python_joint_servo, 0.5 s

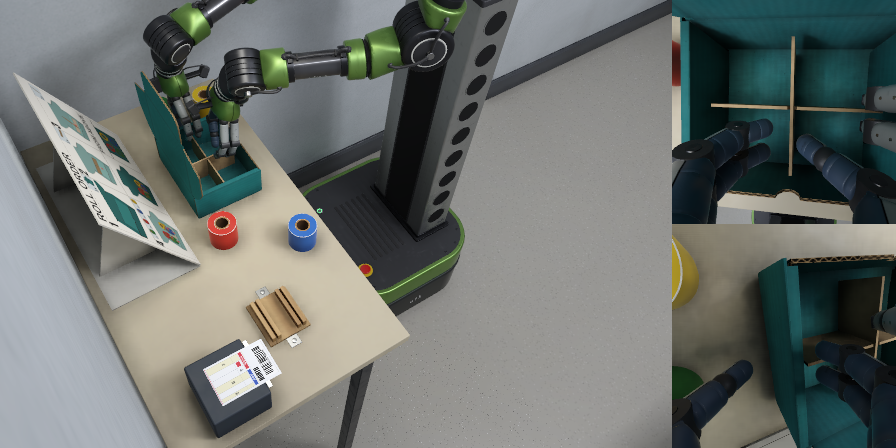R joints -13 18 63 -18 -85 -75, 556 -101 61, 0 36 -93, 0 93 36, 52, tips 0 -35 145, 12 34 147, -12 34 147. L joints -24 7 79 29 -65 97, 527 5 83, 26 11 -96, -5 -99 -13, 20, tips 0 19 146, 12 -18 147, -12 -18 147. Torso joints 829. Base. Camera 879 905 1152, -35 -46 -82, -84 54 6
right.servo_j([-0.219, 0.312, 1.102, -0.322, -1.488, -1.310])
right.gripper.move(0.052)
right.move_thumb(0.000, -0.035, 0.145)
right.move_index(0.012, 0.034, 0.147)
right.move_middle(-0.012, 0.034, 0.147)
left.servo_j([-0.411, 0.130, 1.384, 0.507, -1.138, 1.695])
left.gripper.move(0.020)
left.move_thumb(0.000, 0.019, 0.146)
left.move_index(0.012, -0.018, 0.147)
left.move_middle(-0.012, -0.018, 0.147)
torso.move(0.829)
base.move(0.000, 0.000, 0.000)

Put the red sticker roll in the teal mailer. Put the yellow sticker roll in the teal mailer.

right.servo_j([-0.283, 0.002, 1.611, -0.557, -1.452, -1.579])
right.gripper.move(0.023)
right.move_thumb(0.000, -0.022, 0.145)
right.move_index(0.012, 0.020, 0.147)
right.move_middle(-0.012, 0.020, 0.147)
left.servo_j([-0.349, 0.141, 1.456, 0.310, -1.611, 0.802])
left.gripper.move(0.021)
left.move_thumb(0.000, 0.020, 0.146)
left.move_middle(-0.012, -0.019, 0.147)
